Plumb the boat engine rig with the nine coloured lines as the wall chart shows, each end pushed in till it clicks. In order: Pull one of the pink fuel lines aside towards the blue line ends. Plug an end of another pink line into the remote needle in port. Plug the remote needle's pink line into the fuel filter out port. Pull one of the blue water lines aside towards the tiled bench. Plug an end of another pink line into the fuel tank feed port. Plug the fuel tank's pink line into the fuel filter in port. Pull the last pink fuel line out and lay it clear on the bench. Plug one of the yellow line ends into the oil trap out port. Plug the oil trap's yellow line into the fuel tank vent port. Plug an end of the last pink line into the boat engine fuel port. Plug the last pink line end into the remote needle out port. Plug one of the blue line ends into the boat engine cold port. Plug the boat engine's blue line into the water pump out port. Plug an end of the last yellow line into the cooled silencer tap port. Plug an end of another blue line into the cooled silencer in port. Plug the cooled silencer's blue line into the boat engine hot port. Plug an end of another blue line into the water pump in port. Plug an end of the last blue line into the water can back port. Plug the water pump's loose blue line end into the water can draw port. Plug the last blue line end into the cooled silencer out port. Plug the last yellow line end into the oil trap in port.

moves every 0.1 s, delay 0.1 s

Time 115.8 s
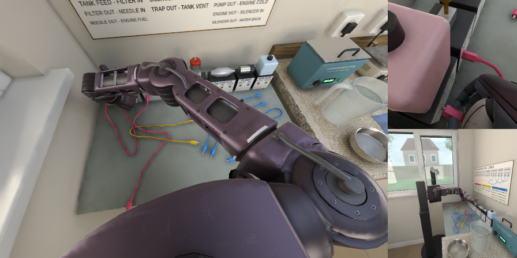C562 R425621351448576539584553509000t512532589i515551592m505538553r492537547l481536542e488558314 E481562

R503497503
R502496506
R501496507
R501495509
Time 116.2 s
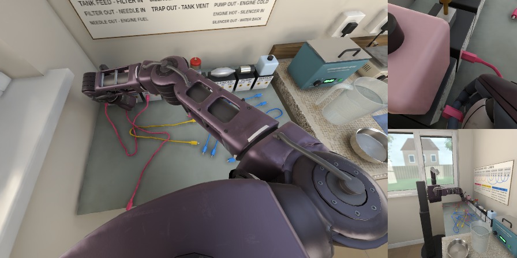C562 R425621351448576538584553509000t512532589i515551592m505538553r492537547l481536542e489558315 E481562

R501495509
R501495509
R501496509
R502497509
hold
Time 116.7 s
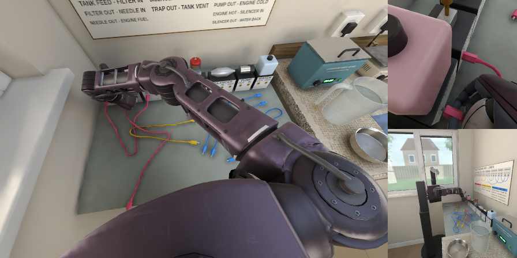C562 R425620351448576538584553508000t511532589i515552592m505538553r492537547l481536542e488558315 E481562

hold
R500498504501500500500t505515491i504483489
R499499500500500500500t502505497i501493497
R499500500t500499500i500501500
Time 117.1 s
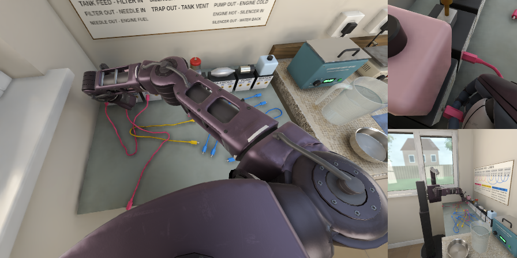C562 R425620351448576538584553508000t511532589i515552592m505538553r492537547l481536542e488558315 E481562

R499500499t500499500
R500500496500499500500
R502500491499499500500
R503501489498499500500
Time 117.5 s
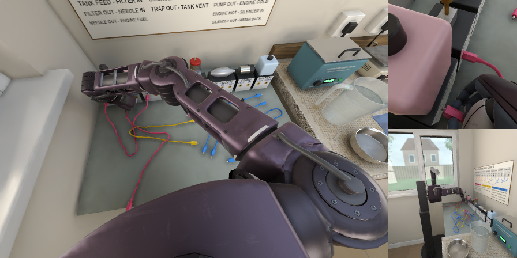C562 R425621350447576538584554509003t511531589i515554593m505538553r492537547l481536542e489557315 E481562

R502501489
R501500492i500498499
hold
Rt500499500i500499500
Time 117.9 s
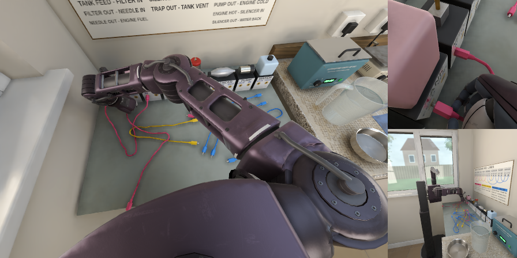C562 R425621346447577536584554508002t511531589i515552592m505538553r492537547l481536542e490557316 E481562

Rt501499500m500499502r500500501l500500501
hold
Rt503503502i501494500m500499509r500497509l501497508
Rr500497508
Ri500500499
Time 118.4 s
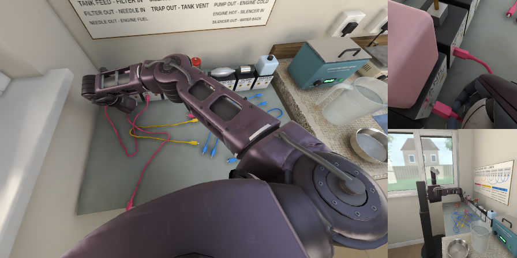C562 R425621346447577536584554508000t513531591i515549593m505536560r492534554l482533549e490557316 E481562

Rt502501498i501497497l500500501
Rt502505496i502492495m500500498r500500498l500501498
Rt502509494i502488493l501500498
R500500499t503510494i502488493m500500497r500500497l501500498
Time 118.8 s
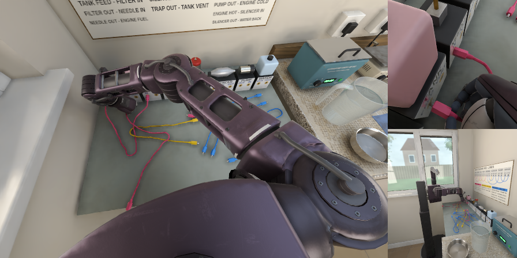C562 R425621346447577536584554508000t514532589i515549591m505536560r492534554l482533548e490557316 E481562

R500502499t502508496i502490495m500500497l501500498
Rt502509496i502490495r500500498
R500501499t501505498i501493497m500500497r500500498l500500498
Rt501503499i500495498r500500498l500500498
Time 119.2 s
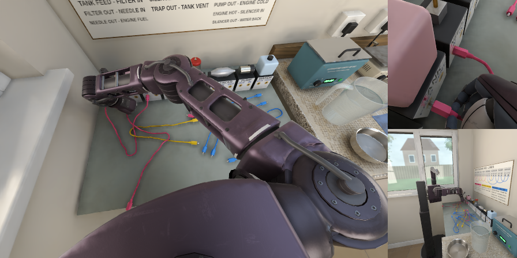C562 R425622346447577536584554508000t514533589i516547591m505536557r492534551l483533546e490558315 E481562

Ri501495498m500500497r500500498
R501498500t501504499r500500498l500500498
R503496502m500501498r500501498l500501498
R503495505
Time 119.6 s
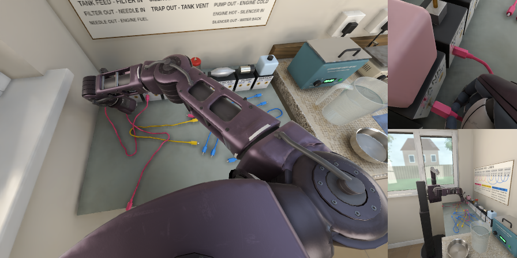C562 R426621346447577536584554508000t514532590i516548592m505537554r492534549l482533544e491557316 E481562

R502497507t502506497i501493496m500501499
R500498509t502507497i501492496r499501499l500501499
R499500510500500500500t503508496i502491495
R498500511t503509495i502490494
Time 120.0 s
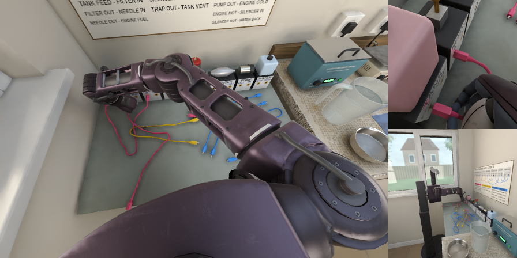C562 R426621348447577535584554508000t512532589i515548592m505538553r491535547l482535543e490557317 E481562

Rt503510495i502489494r500501499
hold
Ri502488493r500501500
Rt503510495
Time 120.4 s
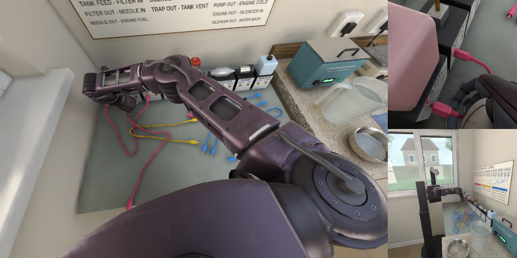C562 R426621348447577535584554508000t513533589i518548591m505538553r492536547l482535542e490558317 E481562

hold
R498502505
R497504502500500500500
R497505503
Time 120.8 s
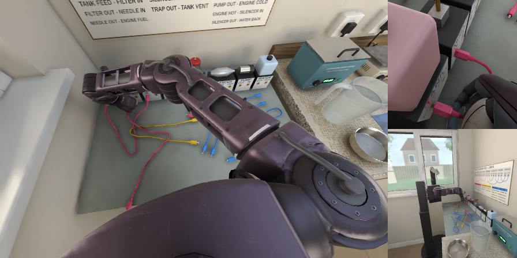C562 R425621348447577536584554508000t513534589i516548590m505538553r491536547l482535542e489558316 E481562

R497504505
R497503505
hold
R499500505
